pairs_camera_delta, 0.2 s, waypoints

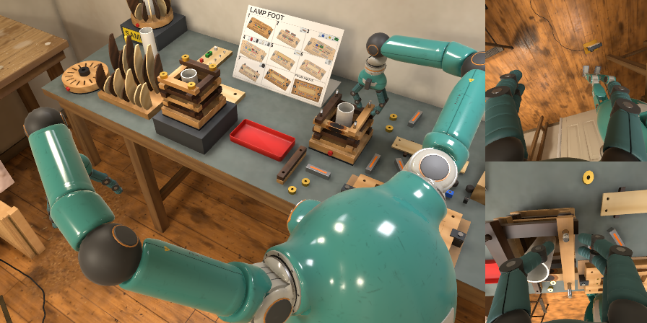R 417 -182 1452, 6 69 72, 83 37 -43, 36, tips 0 -27 145, 12 26 147, -12 26 147. L -351 95 975, 6 68 73, 84 -42 33, 126, tips 0 75 145, 12 -74 147, -12 -74 147. Base. Camera 1112, -5 -69 -73

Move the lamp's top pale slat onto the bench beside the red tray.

R: position x=+1 y=+8 z=+8 rotation rx=+0.1 ry=-0.1 rz=+0.1 grip=-5 thumb thumb_x=+0 thumb_y=+3 thumb_z=+1 index index_x=+0 index_y=-4 index_z=+0 middle middle_x=+0 middle_y=-5 middle_z=+0 | L: position x=+0 y=+0 z=+0 rotation rx=-0.3 ry=-0.1 rz=+0.2 | base forward=+0 left=+0 turn_left=+0.0
